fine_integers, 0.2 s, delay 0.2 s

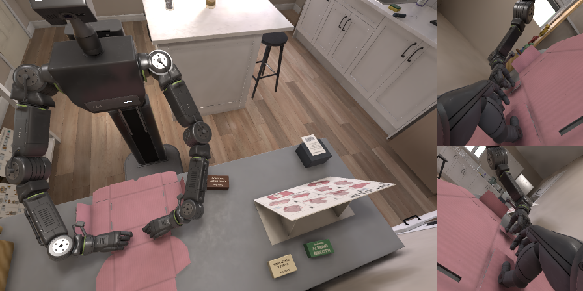R 588 -59 836, 4 42 -91, 8 90 42, 14, tips 14 20 91, 15 58 92, 5 37 62, -8 34 55, -18 33 50. L 588 43 836, 4 -42 -91, -7 90 -42, 15, tips 14 -20 91, 14 -58 91, 5 -37 62, -8 -34 55, -18 -33 50. Base. Camera 787 193 1689, -50 22 -84, 30 95 7
58840,-5931,83600,1346,30464,6734,1428,1398,2048,9093,1459,5798,9163,528,3675,6212,-809,3371,5526,-1798,3282,5022,58846,4289,83636,-1262,30468,-6760,1461,1429,-2004,9120,1414,-5792,9123,512,-3660,6244,-814,-3368,5522,-1821,-3281,4964,0,0,0

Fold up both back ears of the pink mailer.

53705,-6312,86875,2563,30666,4831,2182,1337,1267,9134,1309,6398,9163,529,3676,6222,-818,3369,5539,-1780,3279,5052,54271,4496,86621,-2366,30800,-4469,1588,1426,-1980,9062,1357,-5796,9120,511,-3662,6256,-823,-3368,5548,-1806,-3282,4971,-5,-2,0
